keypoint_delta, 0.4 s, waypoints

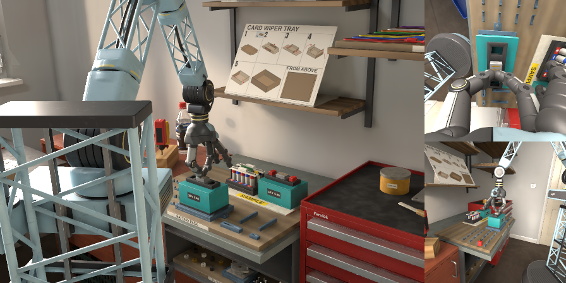R -60 612 1577, 0 100 0, 68 0 73, 0, tips 0 -11 174, 30 108 169, 0 6 176, -30 107 170. Base. Camera 1633, -1 31 95, 100 4 0

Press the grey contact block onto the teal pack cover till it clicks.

R501494499503501502503500502t500517494i500487507m500474486r500490505 B500500500
